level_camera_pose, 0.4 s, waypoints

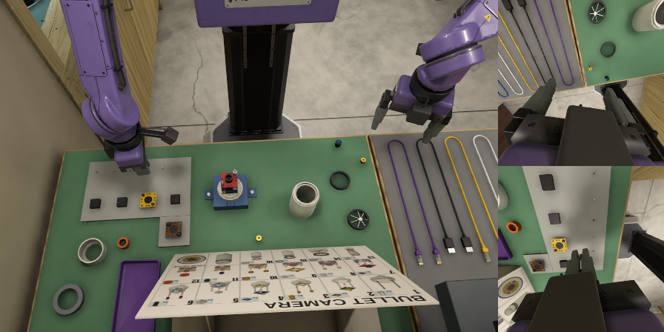R -240 717 372, -1 100 0, -18 0 98, 8. L 314 623 413, 0 100 0, -94 0 33, 94. Base. Camera 796, 0 89 46, 100 0 0
R440679343499600500482500598008 L578656353500600500406500533094 B500500500

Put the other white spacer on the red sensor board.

R471670335500600500440500580007
